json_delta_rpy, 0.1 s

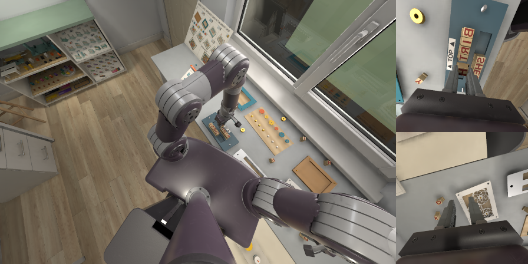R 58 -456 127, 0 0 -100, 50 87 0, 32. L 360 74 66, -1 1 -100, -89 46 1, 21. Base. Camera -11 26 815, 31 18 -93, 50 -87 0

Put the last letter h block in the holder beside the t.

{"left": {"position": {"x": -0.8, "y": -0.4, "z": -2.0}, "rotation": {"roll": -0.4, "pitch": -0.2, "yaw": 0.6}, "grip": 0.00}}
